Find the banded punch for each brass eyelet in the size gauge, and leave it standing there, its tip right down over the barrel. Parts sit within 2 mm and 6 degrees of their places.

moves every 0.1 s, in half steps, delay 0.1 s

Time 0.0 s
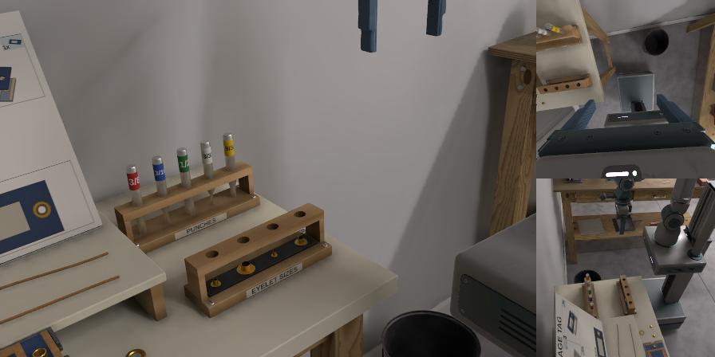C527 R542548441500600500584500555110e603457387

hold
R489506491502500501500
R470514477506498505500
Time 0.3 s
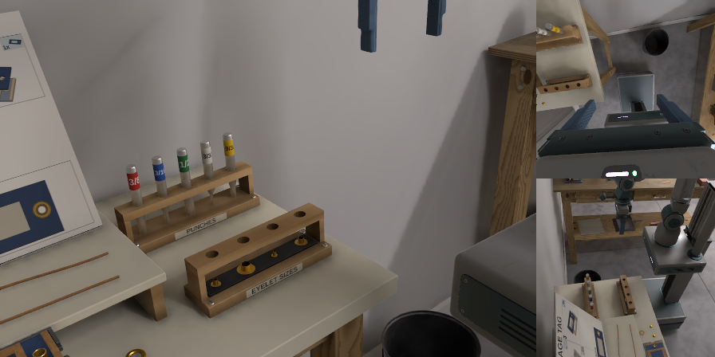C527 R542549441500600500584500555110e603457387

R447524457510498506500
R430532444513498509500
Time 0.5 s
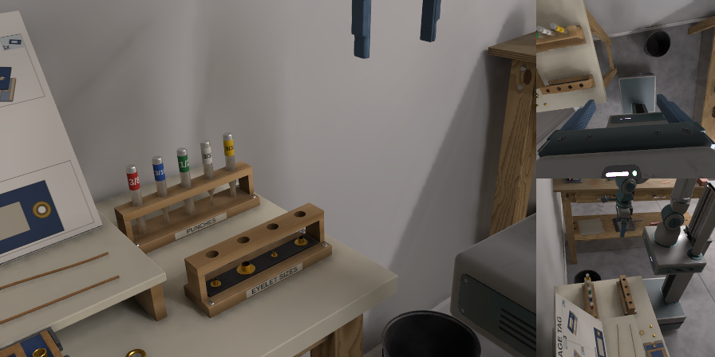C527 R537551437498600504583500555110e603457386

R421538436515496510500
R419538435515496513500
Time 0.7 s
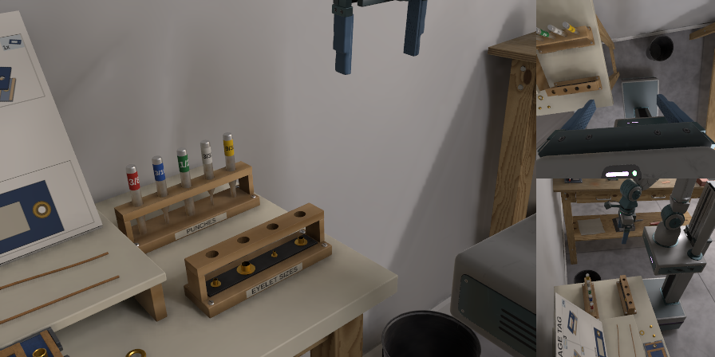C527 R529555430495599509583499556110e601457388

R419538435515496513500
R419538435515496513500
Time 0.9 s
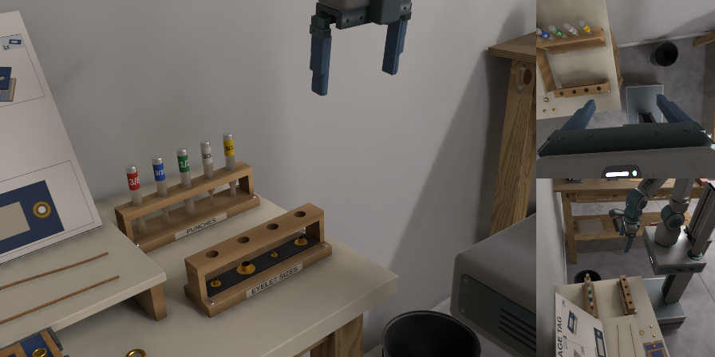C527 R521558424490599514582500557110e599458390

R419538435515496513500
R419536435515496513500
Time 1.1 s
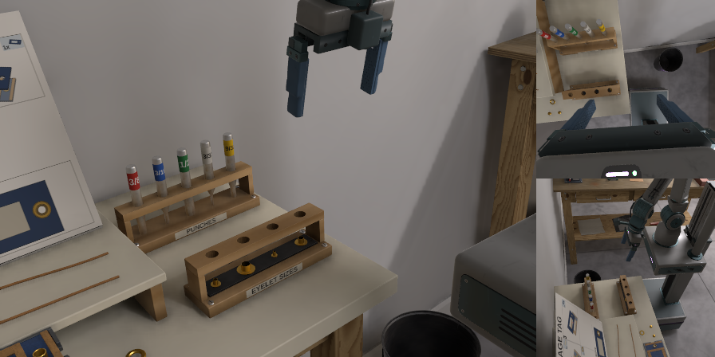C527 R515562419487598518581500558110e597458392

R420536433515498513500
R419538435515498513500
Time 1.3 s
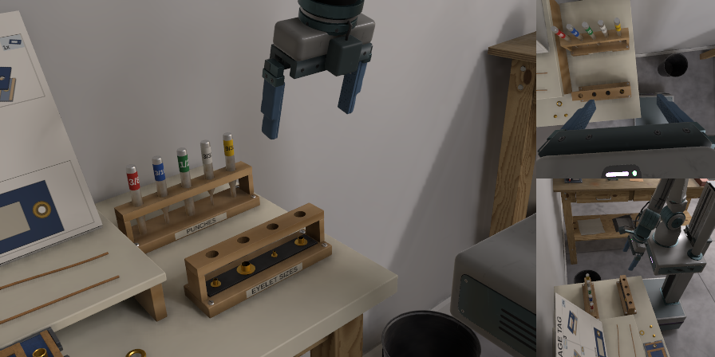C527 R507565413483596523580500559110e591459396

R427534441514498512500
R441526452512498508500
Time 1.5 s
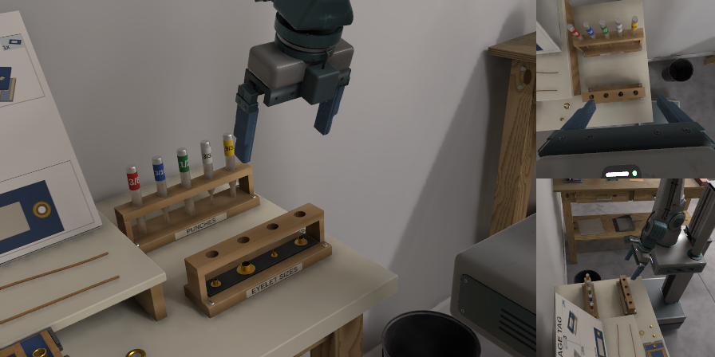C527 R499569406479594528580500560110e583461400

R464516471508498507500
R485508487
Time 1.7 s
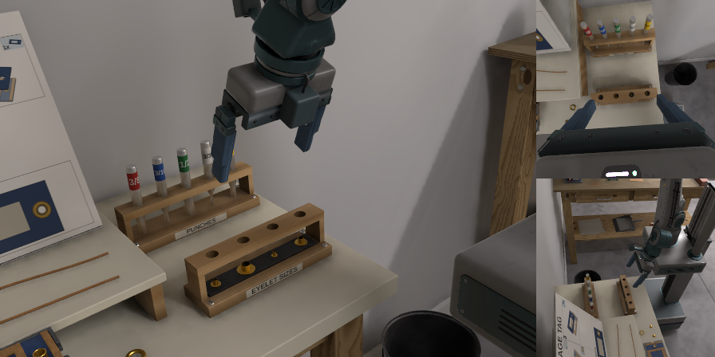C527 R493571401477592532580499560110e575463402

hold
hold
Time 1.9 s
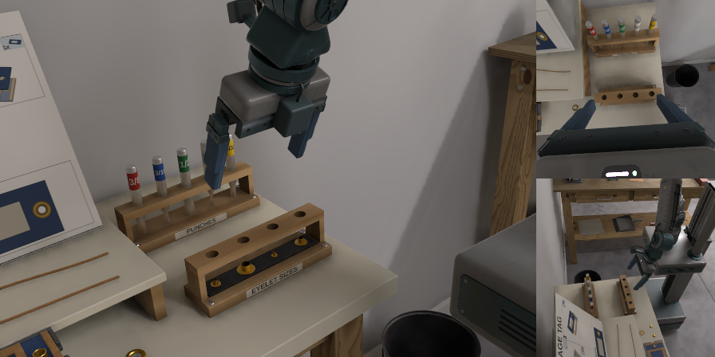C527 R492572401475591532579500561110e573464401

hold
R498506527498500499460
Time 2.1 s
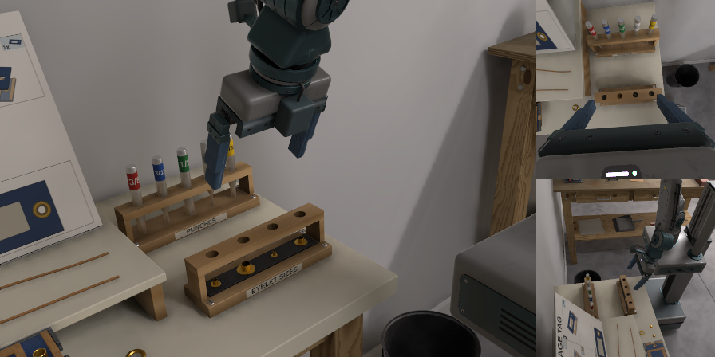C527 R492572401475591532579500561110e573464401

R495512554497500497460
R493520584494502495460
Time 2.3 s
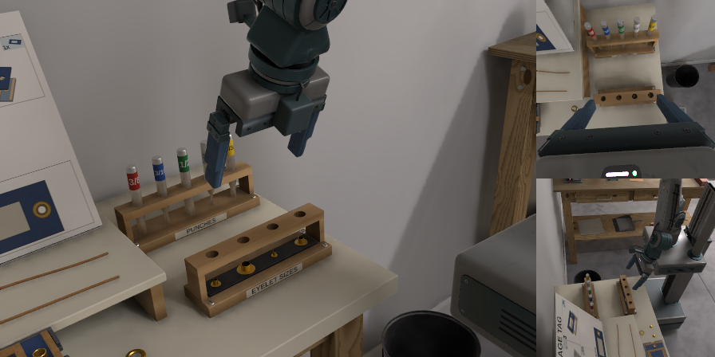C527 R492573406476592531579500561080e573464403

R491524596494500495460e488516553
R490526606494500495460
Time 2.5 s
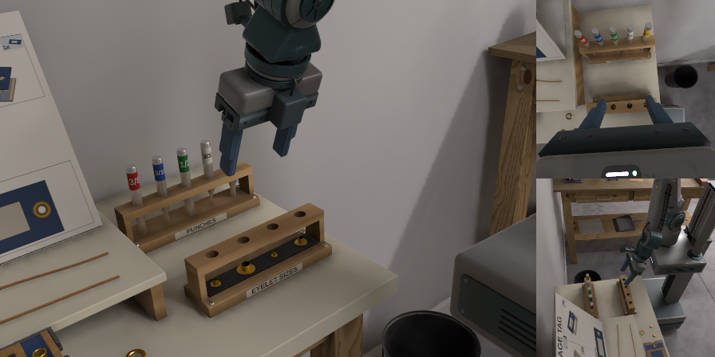C527 R491575412478593530580500560055e572465405

R489526607494500495485
R489526607492500493500
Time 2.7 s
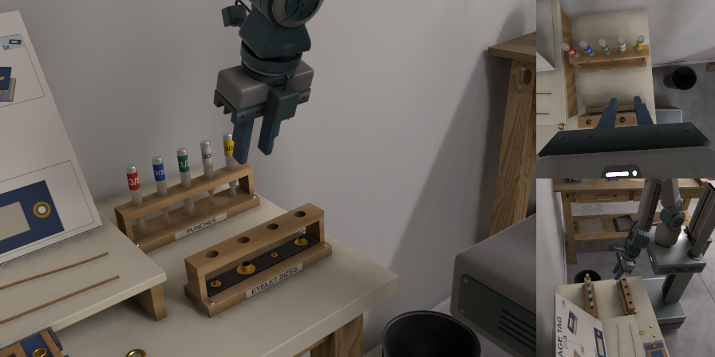C527 R490578426480594527580499561026e570468415

R484528600494500495500
R482528585494500495500
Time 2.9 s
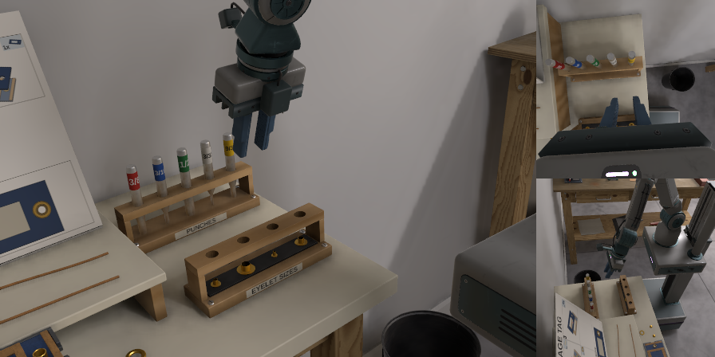C527 R489580433482595525579499561026e569470418

R480524559
R486512531498500499500
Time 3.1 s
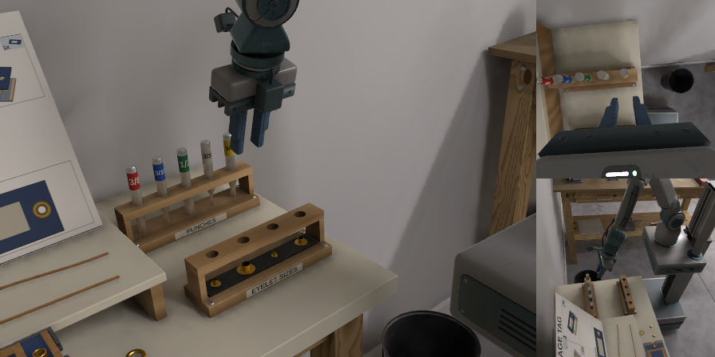C527 R487583442483596523579499561026e567473424

R494504510
hold
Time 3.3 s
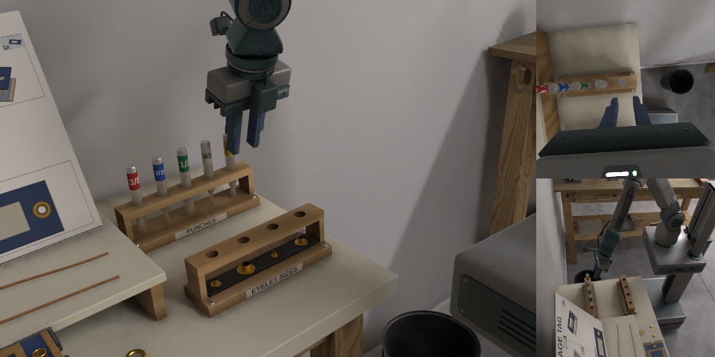C527 R486584444484596523579499561026e565475427

hold
hold
R494506510
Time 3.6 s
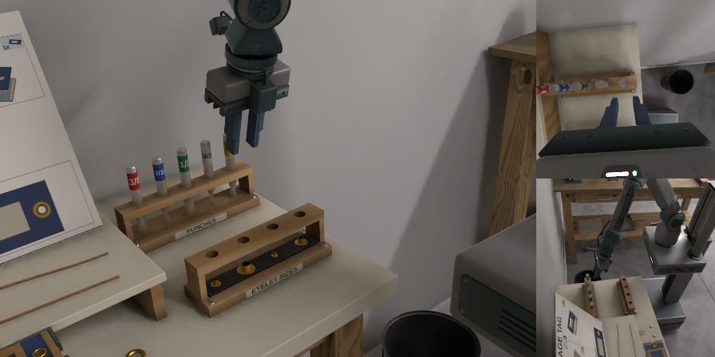C527 R485584444484596523579499561026e565475427

R484512521
R477518530
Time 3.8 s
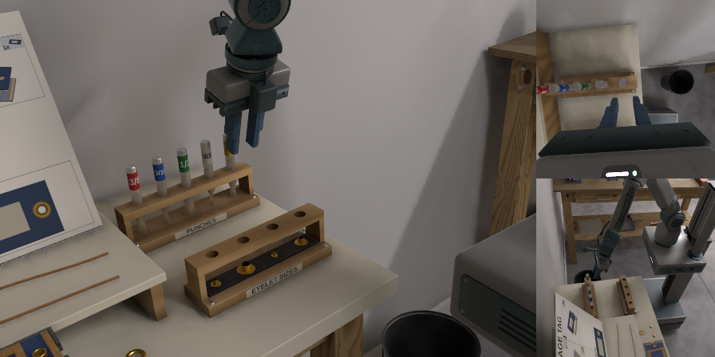C527 R485584444483596523579499561026e565476427

R475518529
R478516526
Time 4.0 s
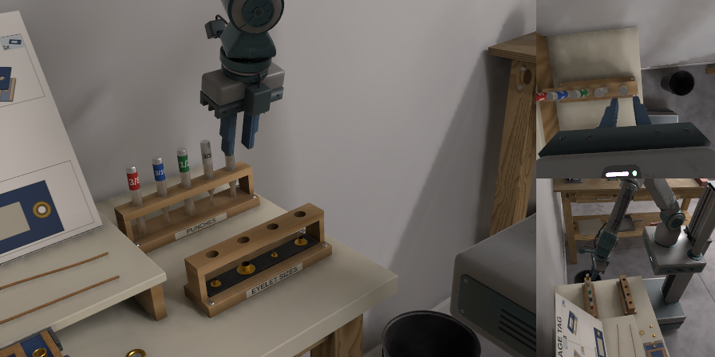C527 R483586447484596523580499561026e563478429

R482512521500500500500e487520524
R490506515e493514518
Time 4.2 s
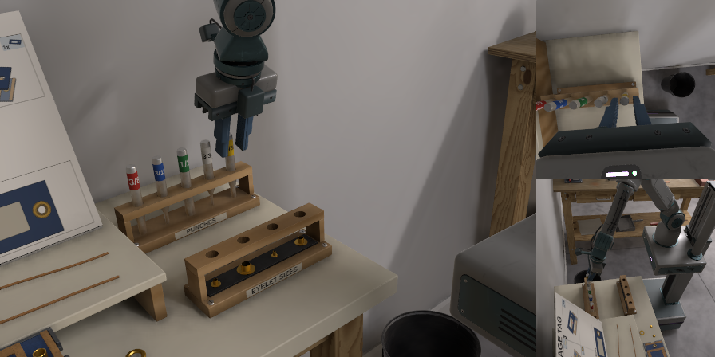C527 R480588450484596523579499561026e561480431

R498502506
hold
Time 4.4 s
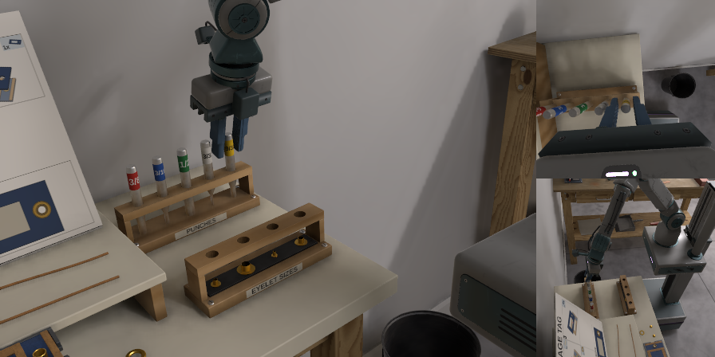C527 R479589452484596523579499561026e560482434

R500500500500500500474
hold
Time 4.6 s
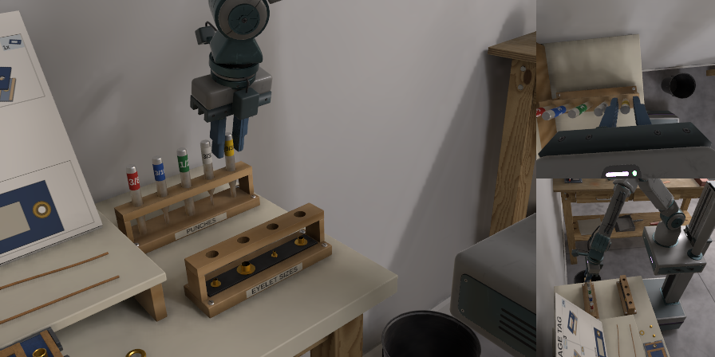C527 R479589452484596523579499561026e560482434

hold
hold
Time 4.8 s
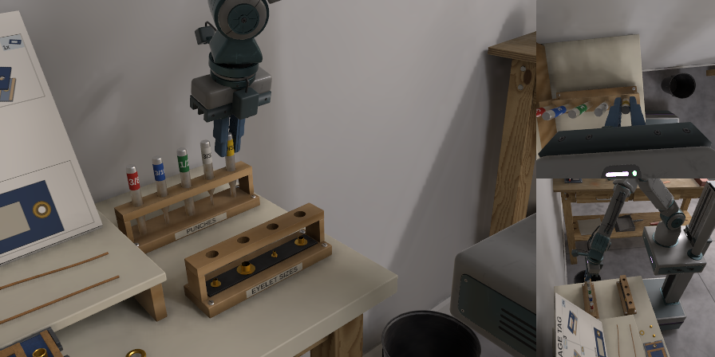C527 R479589452484596522579499561014e560482434

R500496500
R500478500
R500458500
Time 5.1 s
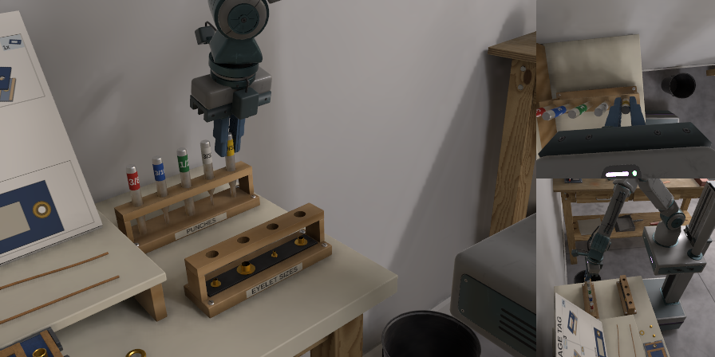C527 R479589452484596522579499561014e560482434

R501440498
R500434497
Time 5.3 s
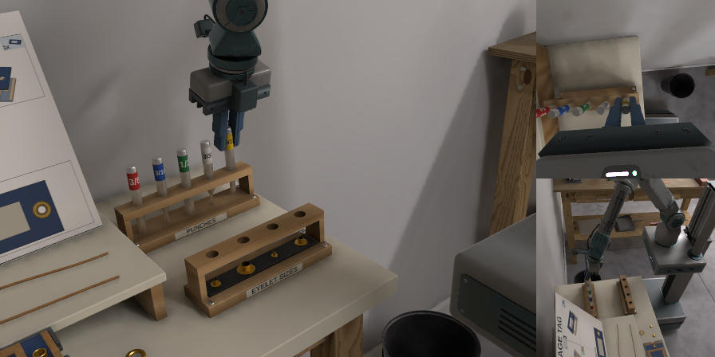C527 R479585452484596523580499561014e561480433

R499424489
R498424477
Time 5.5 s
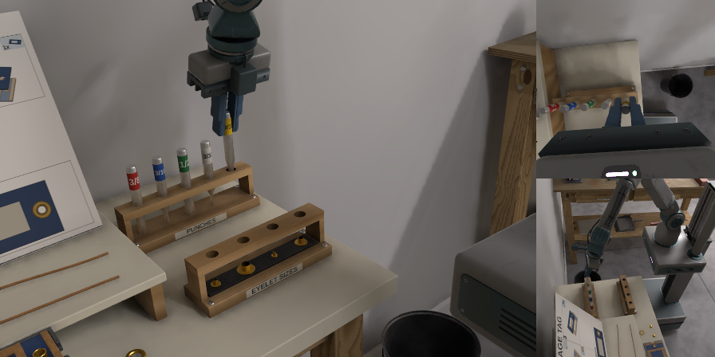C527 R479579452484596523579499561014e564478431

R496444444
R494474413
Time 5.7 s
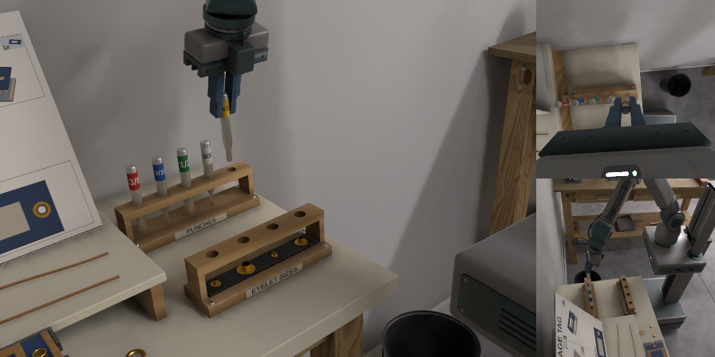C527 R479571450484596523580499561014e567475429

R491494394e492488461
R493500393e488492465
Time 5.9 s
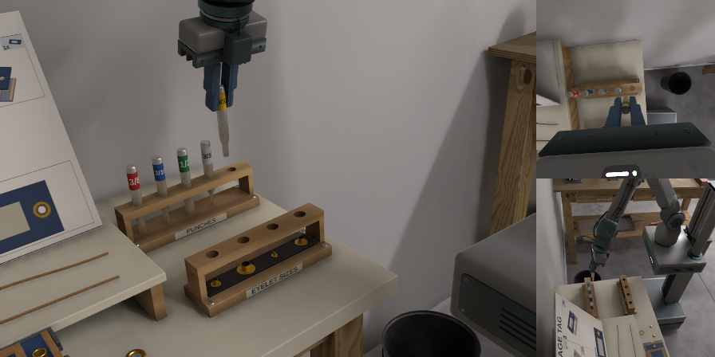C527 R478568442484596523580499561014e567473425

R494500394
R494500391
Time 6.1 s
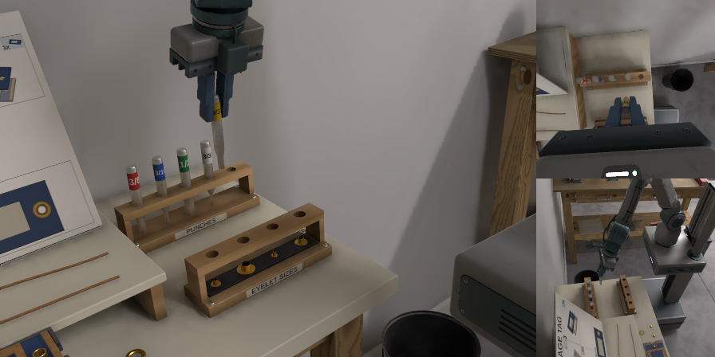C527 R477568428484596523580499561014e565472419

R494500391
R494502394
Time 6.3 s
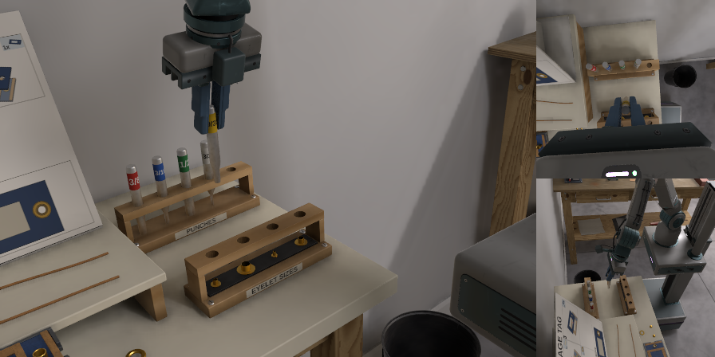C527 R477568420484596523580499561014e564472417

R494506397
R496516404
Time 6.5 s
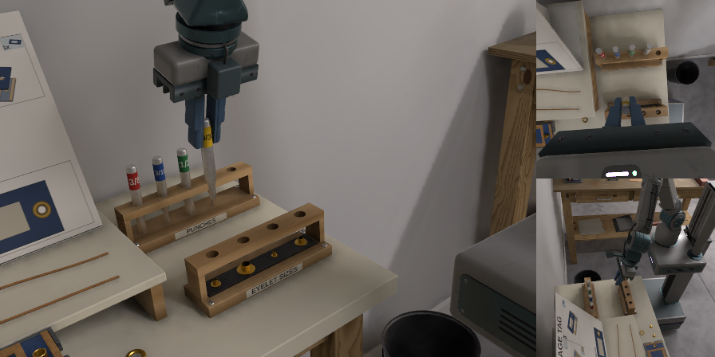C527 R476568409484596523580499561014e562471413

R501526429
R506532460
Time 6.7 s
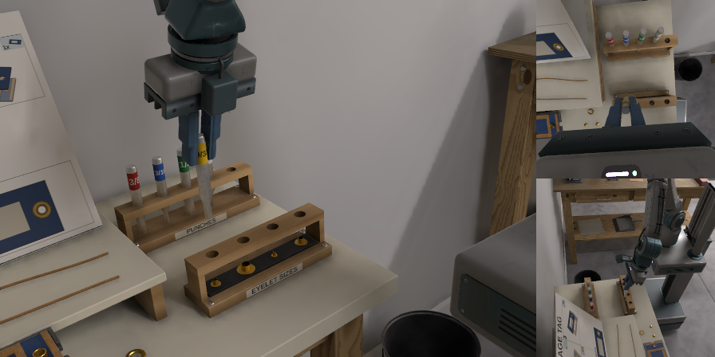C527 R476570397484596523580499561014e558472408

R506524484
Re495504506
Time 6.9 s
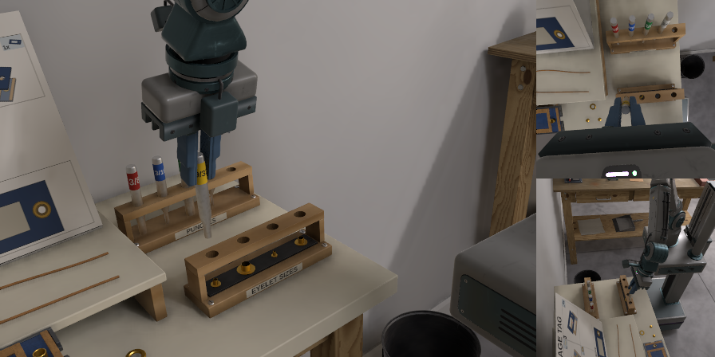C527 R476572394484596523580499561014e557473408

hold
hold
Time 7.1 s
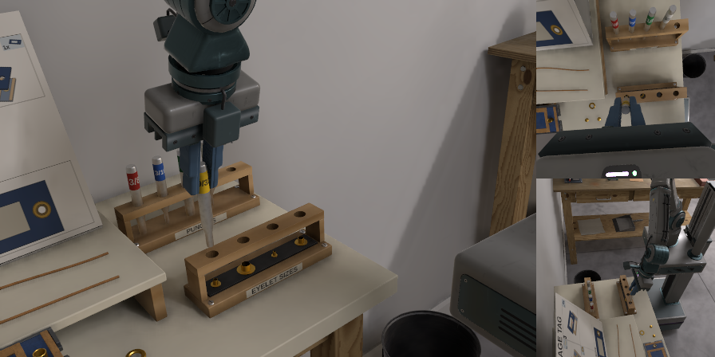C527 R476574394484596523579499561014e557473408

hold
R500508500
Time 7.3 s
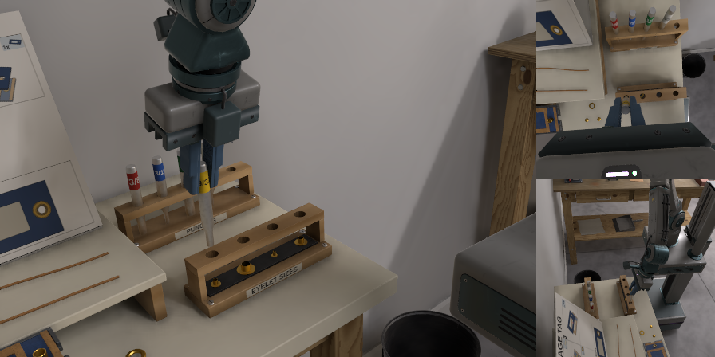C527 R476574394484596523580499561014e557473408

R500518500
R502528501
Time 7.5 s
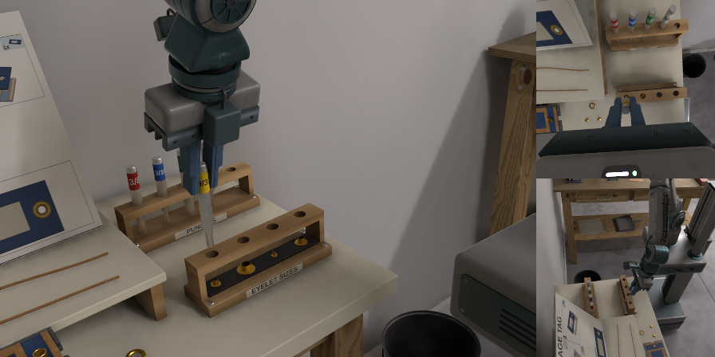C527 R476574394484596523580499561014e556473408

R502532501
R502536501
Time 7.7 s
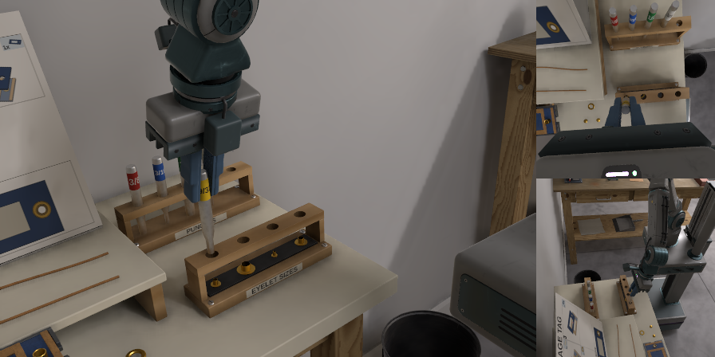C527 R476578394484596523580499561014e554475409

R501538498
R501534498
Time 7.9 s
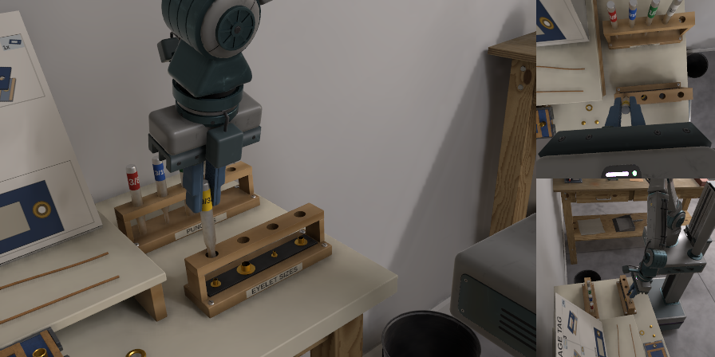C527 R477582394484596523580499561014e552476409

R500528500
R500520500
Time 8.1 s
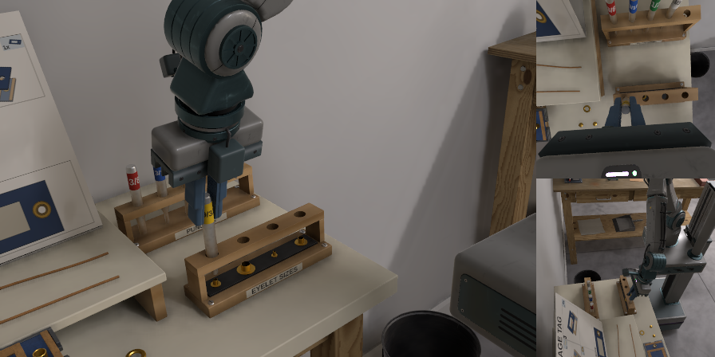C527 R477585394484596523580499561014e551477408

R500516500
hold
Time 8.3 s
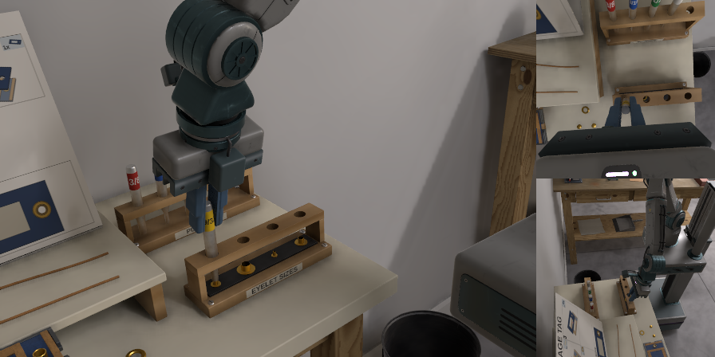C527 R477587394484596523579499561014e550478408

R502502501
hold
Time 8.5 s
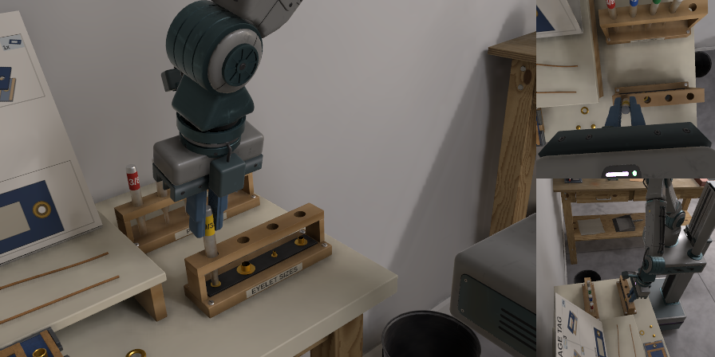C527 R476588394484596523580499561014e550478408

hold
R500500500500500500512
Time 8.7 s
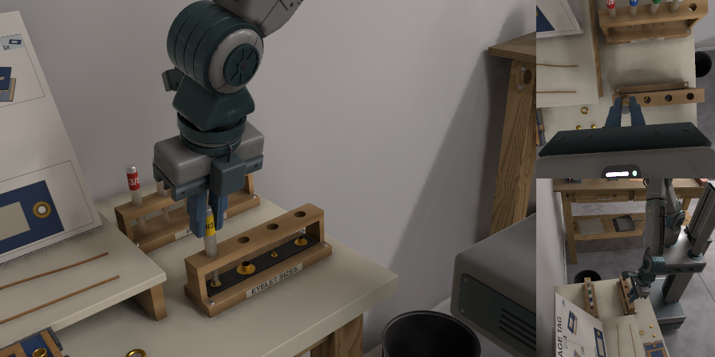C527 R477588394484596523579499561014e550478408

hold
hold
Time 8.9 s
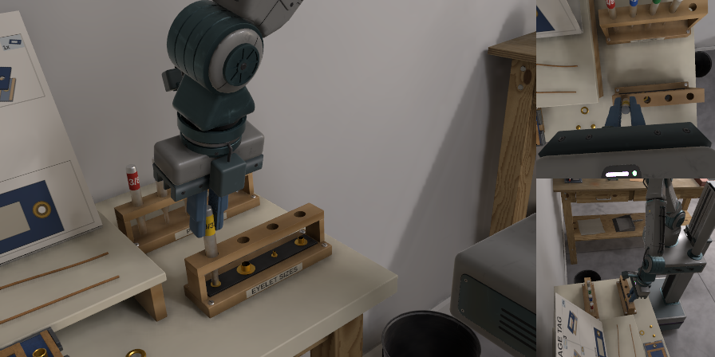C527 R477588394484596523579499561025e550478408

hold
R496492507
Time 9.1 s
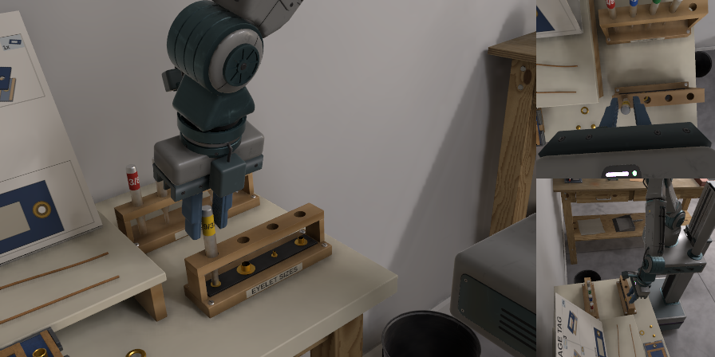C527 R476588394484596523580499561026e550478408

R486474519
R477460541
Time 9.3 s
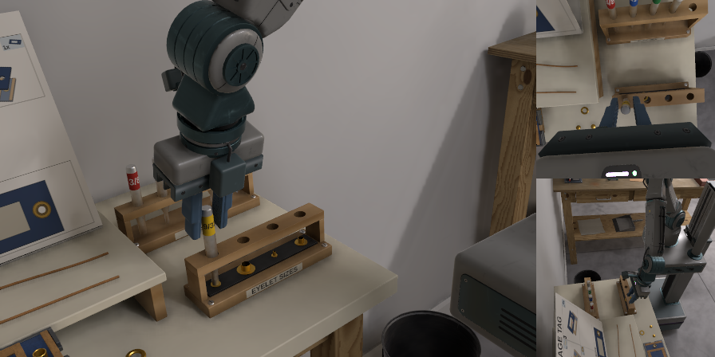C527 R476587395484596523579499561026e550478409

R476458564
R483472586e518502540
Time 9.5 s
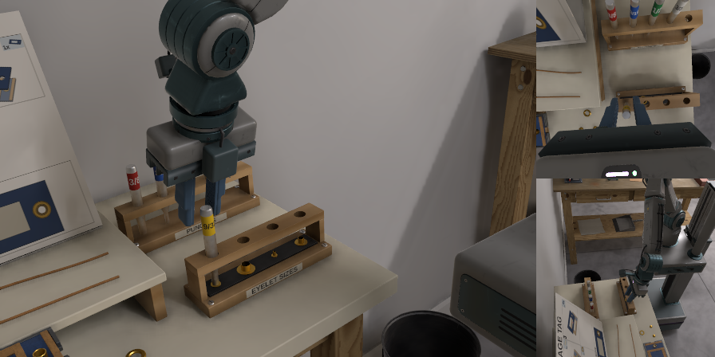C527 R473583399484596523579499561026e552477412

R494490598e517504547
R500506603
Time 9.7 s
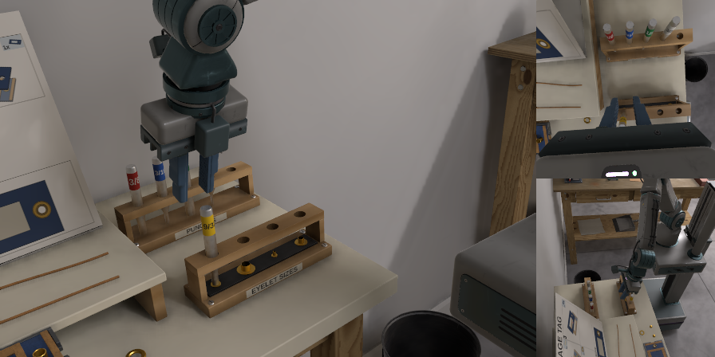C527 R472580406484596523579499561026e553477414

R500514603
R494516593
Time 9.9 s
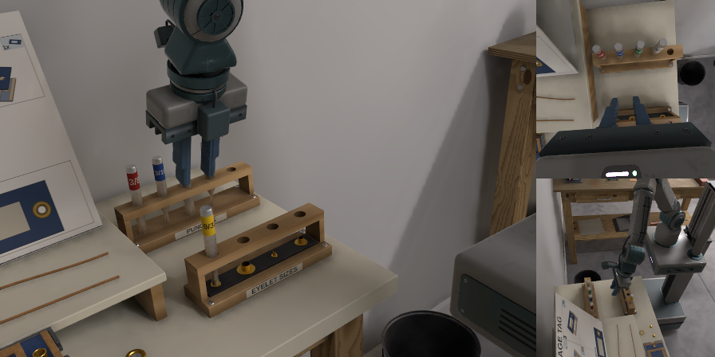C527 R472581416484596522579499561026e554478419

R485516572
R483514544
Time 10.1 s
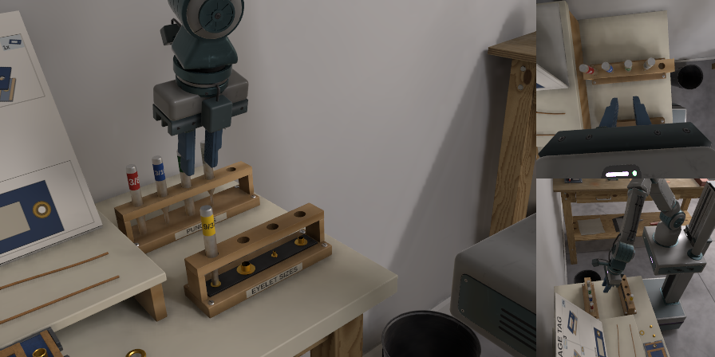C527 R471582426484596522579499561026e555479423

R490508518
R499502504
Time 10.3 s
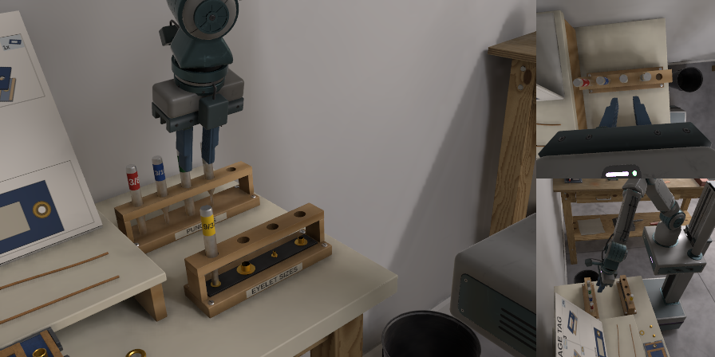C527 R469584431484596522579499561026e553482425

hold
hold
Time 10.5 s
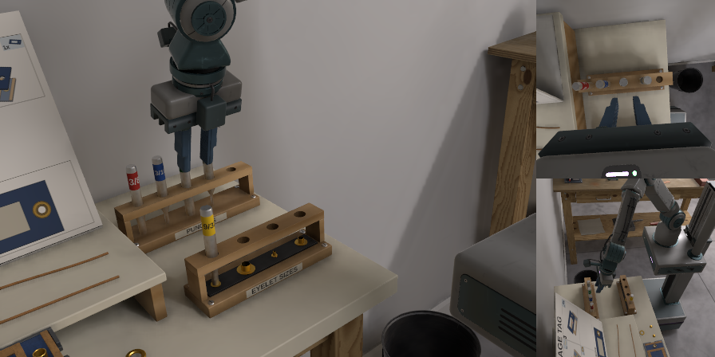C527 R469584432484596522579499561026e553482425

R491506511
R484512521
